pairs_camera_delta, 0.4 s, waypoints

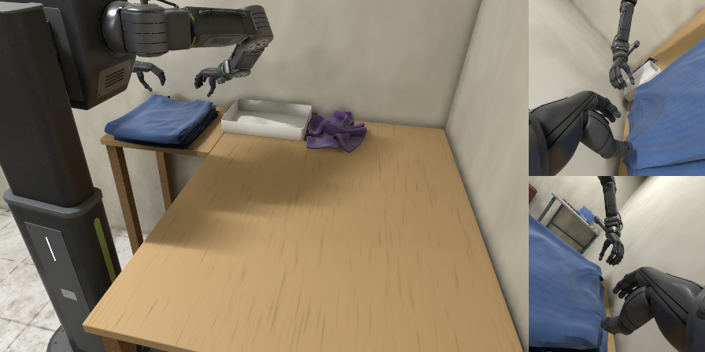R -229 -324 1431, -37 63 68, -76 -62 16, 42, tips 12 12 104, 18 66 105, 3 67 105, -10 67 102, -23 69 91. L -418 -349 1470, 43 75 51, -90 39 18, 41, tips 12 -12 104, 18 -66 105, 4 -66 105, -11 -67 102, -23 -69 92. Base. Camera 612, 0 -84 -54

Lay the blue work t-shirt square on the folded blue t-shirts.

R: position x=+17 y=+10 z=-9 rotation rx=+1.9 ry=+1.2 rz=+4.6 grip=+5 thumb thumb_x=+0 thumb_y=-2 thumb_z=+0 index index_x=+0 index_y=+2 index_z=+0 middle middle_x=+0 middle_y=+1 middle_z=+0 ring ring_x=+0 ring_y=+1 ring_z=+0 little little_x=+0 little_y=+2 little_z=+0 | L: position x=-25 y=+3 z=+0 rotation rx=+0.4 ry=-0.9 rz=-4.8 grip=+5 thumb thumb_x=+1 thumb_y=+2 thumb_z=+0 index index_x=+0 index_y=-2 index_z=+0 middle middle_x=+0 middle_y=-1 middle_z=+0 ring ring_x=+0 ring_y=-1 ring_z=+0 little little_x=+0 little_y=-1 little_z=+0 | base forward=+0 left=+0 turn_left=+0.0
